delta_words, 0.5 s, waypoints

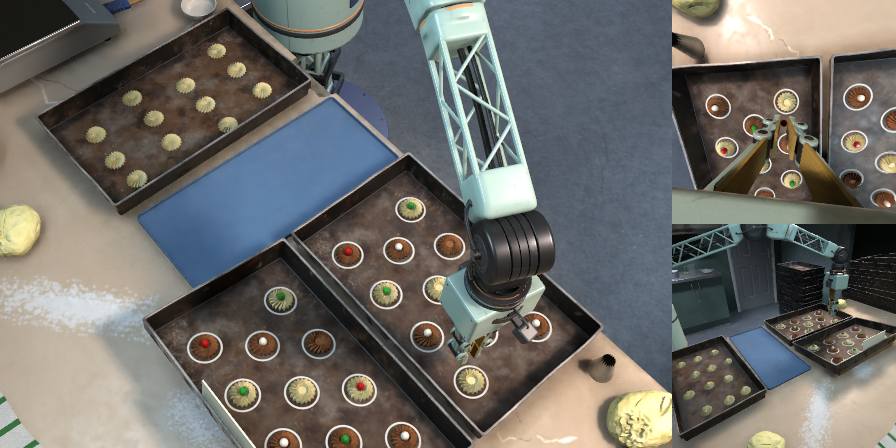R 229 1162 507, -1 100 3, -89 0 -47, 13. Base. Camera 2111, 1 84 54, 100 -1 0

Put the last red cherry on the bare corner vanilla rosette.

R right 14 down 35 near 30 tipnear 1 close 1 B500500500
